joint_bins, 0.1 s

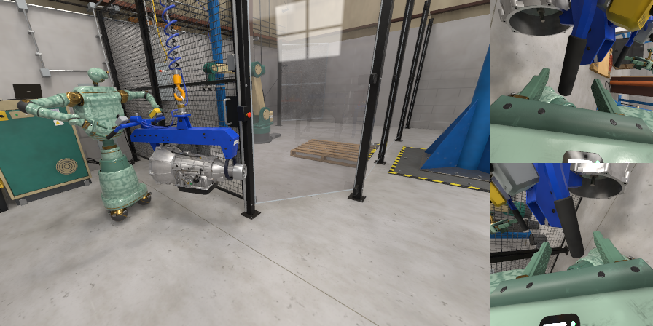R joints 24 87 -46 122 136 -37 -6, 375 -257 261, 29 76 -59, 37 -65 -66, 75. L joints 58 95 -85 124 149 -32 -22, 355 288 261, 35 -74 -58, -32 -67 67, 75. Torso joints 365. Base. Camera 2052 -1380 538, -35 87 -34, 93 36 -5

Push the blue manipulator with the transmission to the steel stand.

126 123 129 122 138 123 118 175 128 124 125 123 141 126 116 175 128 128 128 128
